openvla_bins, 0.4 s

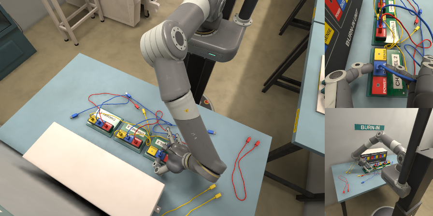R -12 211 786, -60 9 80, 47 -77 43, 28, tips 0 -27 158, 30 118 163, 0 25 160, -30 123 158. Base. Camera 839, 1 -49 -87

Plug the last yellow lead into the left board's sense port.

132 123 115 128 128 128 45 128 129 128 128 131 125 128 127 128 128 128 128 128 128 128
